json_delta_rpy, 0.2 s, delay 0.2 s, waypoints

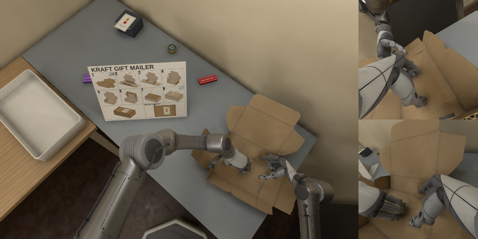R 669 -147 53, -30 72 -63, 94 9 -34, 51, tips 11 5 134, 17 96 135, 7 47 81, -11 44 71. L 626 -34 18, 0 0 -100, -1 100 -1, 69, tips 12 -8 134, 25 -93 135, 7 -92 135, -11 -94 131. Base. Camera 394 119 1026, 32 16 -93, 42 -91 -2

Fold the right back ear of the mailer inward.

{"right": {"position": {"x": -13.3, "y": -6.6, "z": 14.5}, "rotation": {"roll": -0.1, "pitch": 0.0, "yaw": -0.1}, "grip": 0.50, "thumb": {"thumb_x": 0.1, "thumb_y": -0.1, "thumb_z": 0.0}, "index": {"index_x": -0.2, "index_y": 0.7, "index_z": 0.2}, "middle": {"middle_x": 0.0, "middle_y": 0.0, "middle_z": 0.1}, "ring": {"ring_x": 0.0, "ring_y": -0.6, "ring_z": 0.2}}, "left": {"position": {"x": 0.0, "y": 1.3, "z": -9.8}, "rotation": {"roll": -0.3, "pitch": 0.2, "yaw": -0.1}, "grip": 0.65, "thumb": {"thumb_x": 0.0, "thumb_y": -1.6, "thumb_z": 0.3}, "index": {"index_x": -0.7, "index_y": 0.1, "index_z": 0.1}, "middle": {"middle_x": 0.2, "middle_y": -0.4, "middle_z": 1.0}, "ring": {"ring_x": 0.0, "ring_y": 0.2, "ring_z": 0.0}}, "base": {"forward": 0.0, "left": -0.2, "turn_left": 0.0}}
